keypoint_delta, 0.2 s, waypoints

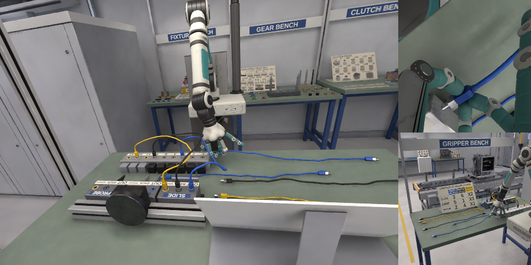R 51 429 704, 23 97 -4, -16 0 -99, 12, tips 0 -16 132, 100 -32 140, 7 11 131, -7 11 131, -90 -29 145. Base. Camera 473, -4 41 91, 99 11 0

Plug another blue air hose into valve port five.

R500500500498500488502500512t500510492i500500500m495493494r505492494l500500500 B500500500
